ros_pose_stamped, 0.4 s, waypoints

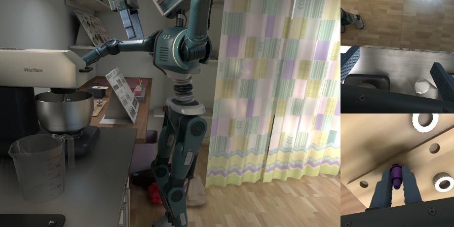R 580 -358 900, 0 1 -100, -53 -85 0, 17. L 364 484 1326, -29 13 -95, 42 91 0, 110. Base. Camera 531 1241 1321, -34 -89 -30, -94 34 5
right_pose: {position: {x: 0.5800, y: -0.3578, z: 0.8999}, orientation: {x: -0.961, y: 0.277, z: 0.001, w: 0.003}}
right_gripper: {position: 0.0166}
left_pose: {position: {x: 0.3637, y: 0.4838, z: 1.3255}, orientation: {x: -0.212, y: -0.964, z: -0.034, w: 0.157}}
left_gripper: {position: 0.1100}
base: {forward: 0.0000, left: 0.0000, turn_left: 0.000}

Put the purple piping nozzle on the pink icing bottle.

right_pose: {position: {x: 0.4953, y: -0.4635, z: 0.9518}, orientation: {x: -0.961, y: 0.277, z: 0.003, w: 0.001}}
right_gripper: {position: 0.0086}
left_pose: {position: {x: 0.3634, y: 0.4838, z: 1.3257}, orientation: {x: -0.212, y: -0.964, z: -0.034, w: 0.157}}
